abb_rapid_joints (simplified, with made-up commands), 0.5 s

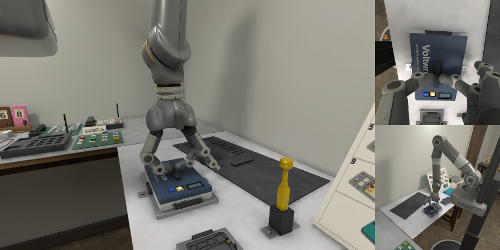R joints -3 51 -3 138 -12 -12 27, 371 2 48, 2 1 -100, 99 -13 2, 6, tips 0 -17 158, 30 95 176, 0 13 160, -30 102 174. Torso joints 972. Camera 184 -407 270, 47 85 -24, 87 -49 -3
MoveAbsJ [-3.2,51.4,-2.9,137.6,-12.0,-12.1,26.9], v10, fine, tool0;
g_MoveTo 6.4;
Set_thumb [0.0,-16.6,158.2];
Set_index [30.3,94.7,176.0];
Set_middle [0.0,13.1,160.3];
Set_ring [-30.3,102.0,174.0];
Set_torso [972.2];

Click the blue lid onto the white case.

MoveAbsJ [-3.0,50.2,-2.8,138.1,-12.2,-11.4,26.7], v20, fine, tool0;
g_MoveTo 16.3;
Set_thumb [0.0,-22.8,158.2];
Set_index [30.3,99.6,173.5];
Set_middle [0.0,20.0,160.5];
Set_ring [-30.3,106.2,171.9];
